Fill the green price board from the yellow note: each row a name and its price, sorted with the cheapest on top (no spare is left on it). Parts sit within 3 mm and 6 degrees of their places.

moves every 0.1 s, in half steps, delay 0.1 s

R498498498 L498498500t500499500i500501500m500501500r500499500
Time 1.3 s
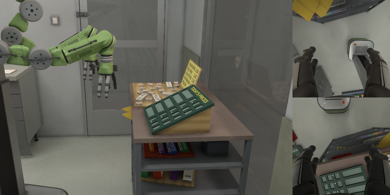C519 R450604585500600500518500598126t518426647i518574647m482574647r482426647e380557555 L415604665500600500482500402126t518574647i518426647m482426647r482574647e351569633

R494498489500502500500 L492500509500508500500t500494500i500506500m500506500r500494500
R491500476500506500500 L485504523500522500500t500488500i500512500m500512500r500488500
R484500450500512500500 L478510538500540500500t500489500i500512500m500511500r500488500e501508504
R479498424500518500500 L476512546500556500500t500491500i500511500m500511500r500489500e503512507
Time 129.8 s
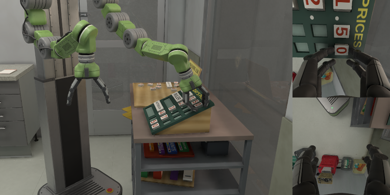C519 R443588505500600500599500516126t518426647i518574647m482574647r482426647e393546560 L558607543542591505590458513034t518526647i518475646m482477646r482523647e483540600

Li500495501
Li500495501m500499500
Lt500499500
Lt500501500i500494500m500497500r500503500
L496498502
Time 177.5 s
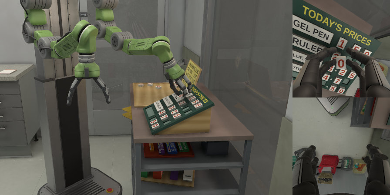C519 R443588505500600500599500516126t518426647i518574647m482574647r482426647e393546560 L544600566549587507543483411022t518520647i518481646m482480646r482520647e465547624

L507516406528546489500r500494498
L509520424520534493500
L515526455510518496500m500506499
L515530481504506498500
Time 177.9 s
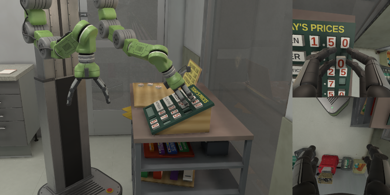C519 R443588504500600500599500516126t518426647i518574647m482574647r482426647e393546560 L546604548556583507514499401022t518520647i518481646m482480647r482519647e469542609

L512522500
Lm500507498
L500498506498500500500
hold
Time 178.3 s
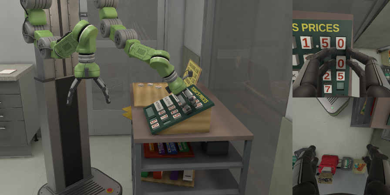C519 R443588505500600500599500516126t518426647i518574647m482574647r482426647e393546560 L548608546557582508513500401022t518520647i518481646m482480647r482519647e471542606

hold
Lr500494498
hold
L500500504m500507498
hold
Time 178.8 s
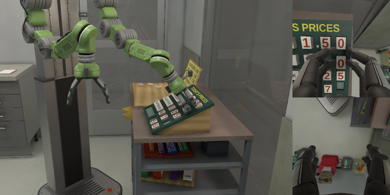C519 R443588505500600500599500516126t518426647i518574647m482574647r482426647e393546560 L548608546557582507513500401022t518520647i518481646m482480647r482519647e471542606

hold
Lm500508497
hold
hold
L500498502
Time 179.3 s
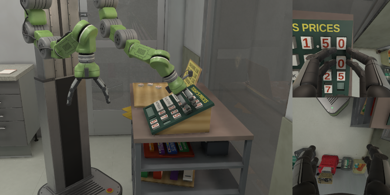C519 R443588505500600500599500516126t518426647i518574647m482574647r482426647e393546560 L548608547556582507513500401022t518520647i518481646m482481646r482520647e471542606

hold
L502502504m500507498r500493498
L504506504
L504508504
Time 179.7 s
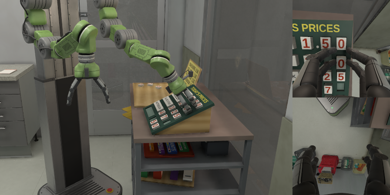C519 R443588505500600500599500516126t518426647i518574647m482574647r482426647e393546560 L549608547556582507513500401022t518520647i518481646m482481646r482520647e471542606

L504508502
L502506502r500492497
hold
hold
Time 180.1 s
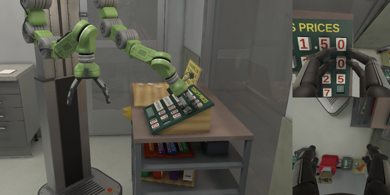C519 R443588505500600500599500516126t518426647i518574647m482574647r482426647e393546560 L549610547557582507513500401022t518520647i518481646m482481646r482520646e472542605

Lt500501500i500498500m500505498r500494498
Lt500505500i500495500m500501499r500498498
L500500504i500495500m500500499r500499498
Lm500500499r500500499
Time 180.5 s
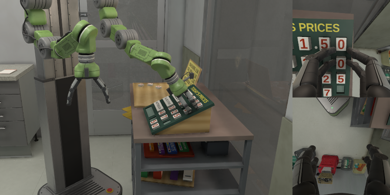C519 R443588505500600500599500516126t518426647i518574647m482574647r482426647e393546560 L549610547556582507513500401028t518522647i518478646m482480646r482520646e472542605

Lm500500499
L498496502t500502500i500498500m500497500r500502500
L496494502i500498500m500496500r500503500
L492484502m500495501r500504501
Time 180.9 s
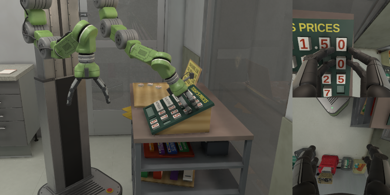C519 R443588505500600500599500516126t518426647i518574647m482574647r482426647e393546560 L549610547556582507513500401034t518525647i518475647m482478645r482522645e472542606

L488474502r500504501
L488466512494498510500t500502500i500497500m500496501r500505501
L489462532485498527500
L496462560475492543500i500498500
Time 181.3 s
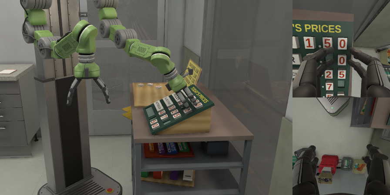C519 R443588505500600500599500516126t518426647i518574647m482574647r482426647e393546560 L547605548553585505514498401038t518527647i518473647m482473646r482527646e471542607

L501468584468484555500
L504474604468474551500
L502480616471466539500
L500486622481460523500
